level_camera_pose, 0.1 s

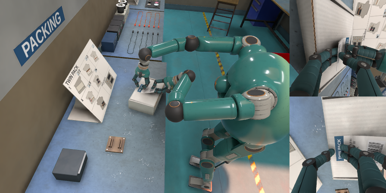R 14 810 909, -7 100 1, 94 7 -34, 12, tips 0 -16 145, 12 13 145, -12 13 145. L 102 799 877, -74 63 23, -61 -77 19, 0, tips 0 10 145, 12 -4 146, -12 -6 146. Base. Camera 901, 4 70 71, 100 -5 0
R504702477493600501594507466012t500500500i500500500m500500500 L525700469426563523439423519000t500500500i500500500m500500500 B500500500

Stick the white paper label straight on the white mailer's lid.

R503704477493600501594507466017i500505504m500505503 L525699470426563523439423519003t500503500i500496500m500497500
